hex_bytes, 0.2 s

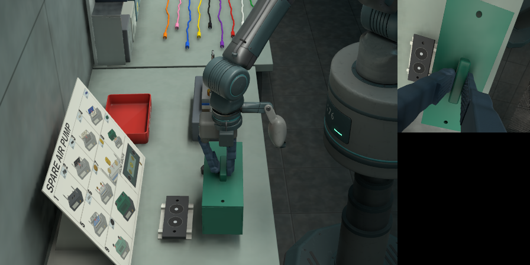R 40 996 1180, 1 100 2, 100 0 -4, 15. Camera 1146, -1 60 80, 100 2 0

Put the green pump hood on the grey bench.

661825938800800800FFE
